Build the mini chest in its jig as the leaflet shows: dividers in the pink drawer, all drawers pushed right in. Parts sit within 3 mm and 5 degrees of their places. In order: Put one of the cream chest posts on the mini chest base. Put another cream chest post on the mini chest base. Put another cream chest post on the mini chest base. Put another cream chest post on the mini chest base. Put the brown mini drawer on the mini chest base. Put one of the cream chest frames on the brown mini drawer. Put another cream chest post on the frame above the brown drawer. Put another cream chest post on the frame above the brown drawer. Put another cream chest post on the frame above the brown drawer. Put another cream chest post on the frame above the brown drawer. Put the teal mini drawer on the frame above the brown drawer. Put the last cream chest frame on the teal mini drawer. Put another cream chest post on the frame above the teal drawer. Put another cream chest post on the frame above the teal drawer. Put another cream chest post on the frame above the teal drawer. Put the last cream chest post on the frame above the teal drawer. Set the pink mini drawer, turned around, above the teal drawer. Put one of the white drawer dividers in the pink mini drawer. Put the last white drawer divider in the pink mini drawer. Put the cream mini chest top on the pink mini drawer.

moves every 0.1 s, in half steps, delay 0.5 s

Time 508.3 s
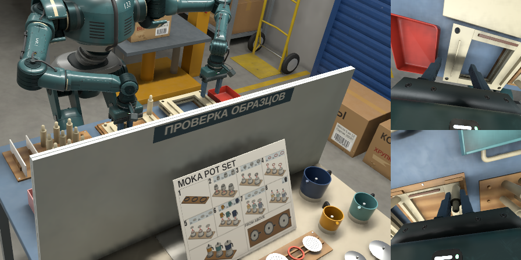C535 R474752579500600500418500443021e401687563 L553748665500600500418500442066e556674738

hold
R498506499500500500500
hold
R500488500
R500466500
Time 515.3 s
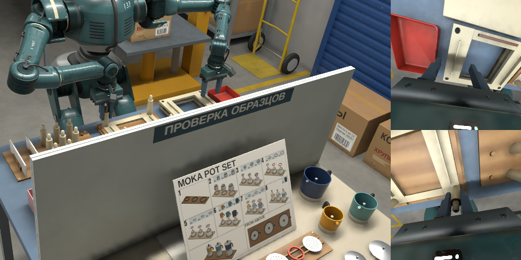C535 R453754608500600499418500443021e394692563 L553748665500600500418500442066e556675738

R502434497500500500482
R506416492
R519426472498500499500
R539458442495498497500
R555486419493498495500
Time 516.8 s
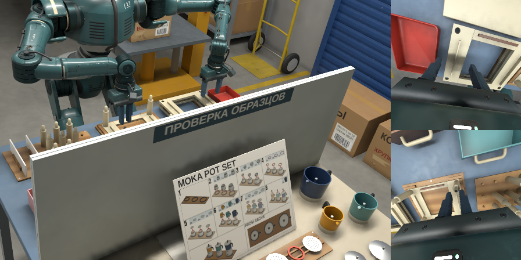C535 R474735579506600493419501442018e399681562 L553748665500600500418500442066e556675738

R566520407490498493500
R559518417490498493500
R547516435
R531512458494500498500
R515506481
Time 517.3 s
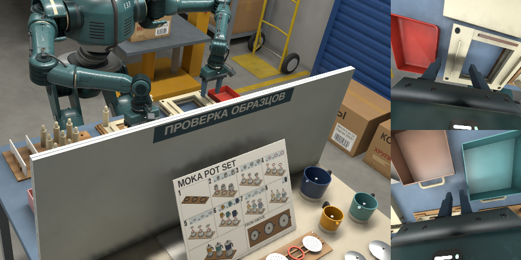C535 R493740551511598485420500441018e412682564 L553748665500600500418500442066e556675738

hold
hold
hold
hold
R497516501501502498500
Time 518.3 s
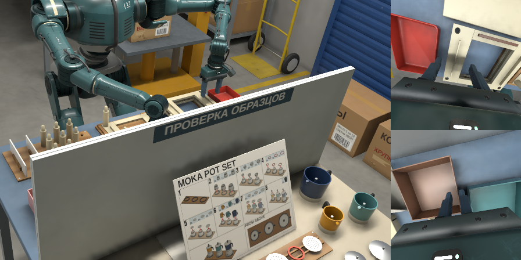C535 R507745531515597479420500440018e430684572 L553748665500600500418500442066e556675738

R502516501
hold
hold
R500500500500502500482
hold
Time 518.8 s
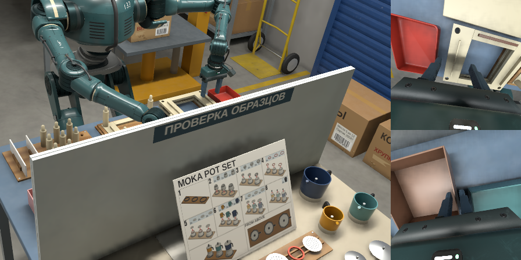C535 R506757531516597479420500440018e430690573 L553748665500600500418500442066e556675738

hold
hold
hold
hold
R500494500
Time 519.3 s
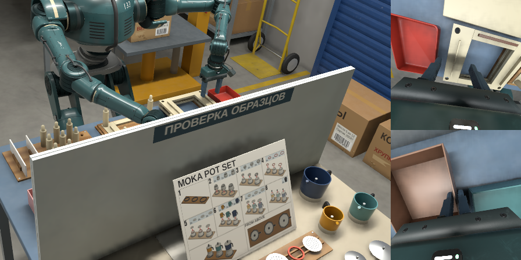C535 R506758531515597479419500441008e431691574 L553748665500600500418500442066e556675738

R498472503
R496448509
R483436532
R469436559
R459440578
R455446588
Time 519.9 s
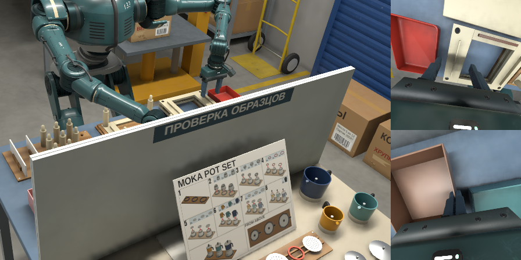C535 R506758531515597479419500441003e431691574 L553748665500600500418500442066e556675738

R454448589
R454450589502502501500
R453458594
R454468597
R451480600
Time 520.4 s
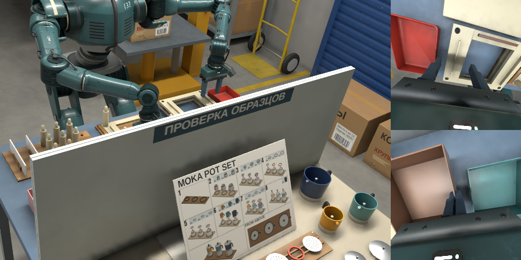C535 R499741545516596478419500441003e418683566 L553748665500600500418500442066e556675738

R450488599503502499500
R450492602
R452492598500502500500
R460494584
R470496562
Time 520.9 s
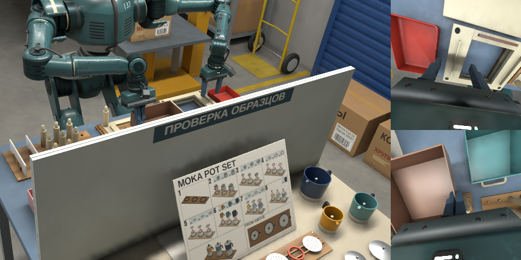C535 R486730571515596478419500442003e406677562 L553748665500600500418500442066e556675738

R484498535
hold
hold
R500500500
hold
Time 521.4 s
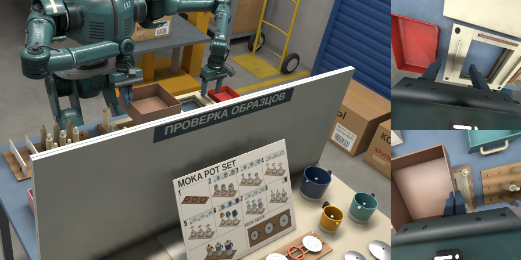C535 R474728595515596478418500443003e405677562 L553748665500600500418500442066e556675738

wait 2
R483500508
R464502514503502499500
R458502515
R462502513
R476506510
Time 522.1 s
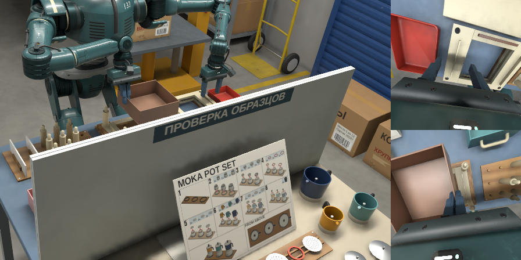C535 R472728598515596478418500443003e406677562 L553748665500600500418500442066e556675738

R489512505
R496526502e499508502
R499540502
R499550502499500502500
R502556501
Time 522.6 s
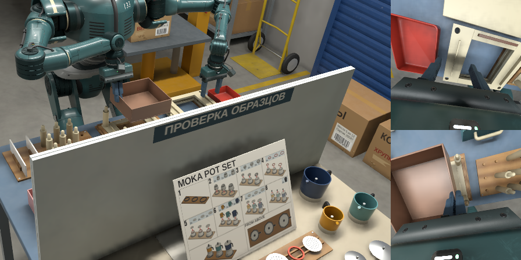C535 R464728601515597479418501443003e401677562 L553748665500600500418500442066e556675738

R502556501498500503500
R500552500498500503500
R502540501499500502500
R502528501
R503516502
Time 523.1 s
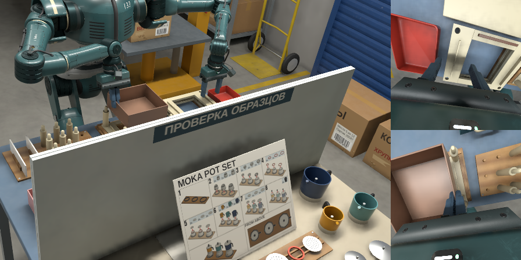C535 R463735602514597479417500444003e401681562 L553748665500600500418500442066e556675738

R506506502
R506506499
R505510496
R502512494503500495500
R499510494506500492500
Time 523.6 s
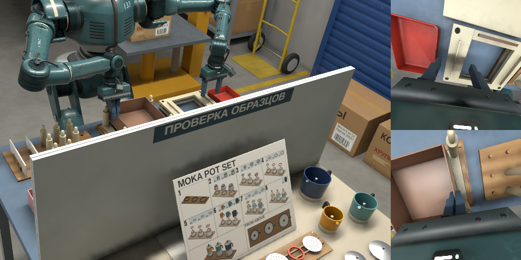C535 R463749602511597477417496444003e403688563 L553748665500600500418500442066e556675738

R498508496
R498506499
hold
hold
hold
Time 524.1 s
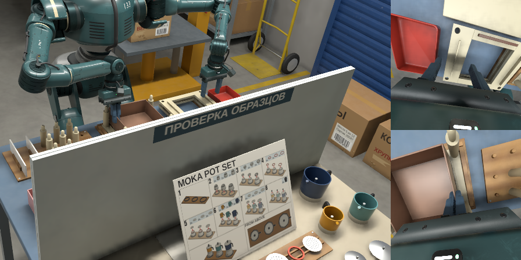C535 R464753601512597478418498443003e402690563 L553748665500600500418500442066e556675738

hold
R499502502
hold
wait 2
R499502502502502501515 L498526503
L497550505
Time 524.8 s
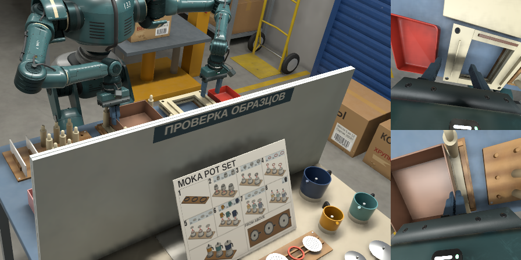C535 R464754600515597479418500443003e400690563 L553748665500600500418500442066e556675738

L497554505
R501496498 L497544501500500500475
R501474498 L500524500
R496450495500498500516
R475446480503498502500
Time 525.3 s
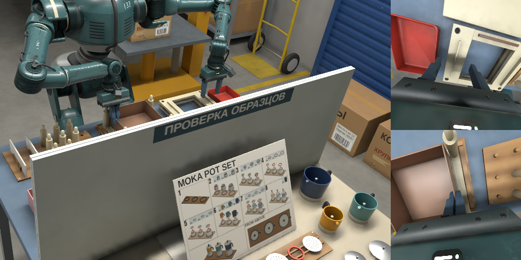C535 R463754601515596478417500444004e400691563 L553750665500600500418500442066e556675738

R451454462508500506500
R432470447512500508500
R421482439513500509500
R416488435513500509500
R414492434513498509500 L498496499
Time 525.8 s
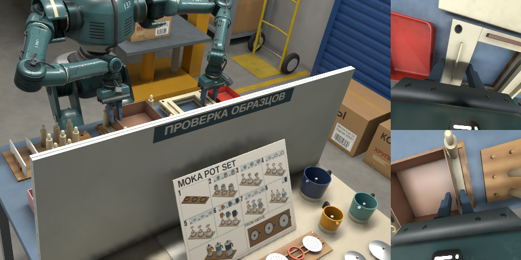C535 R463749600515597479417500444026e399688562 L553760666500600500418500442050e557676735

R414494434512498511500 L495474497
R417496436512500511500 L490448490
R431498445510500507500 L471426475
R448500460508500506500e472498520 L452420460e513476467
R471502478e483490510 L435436446
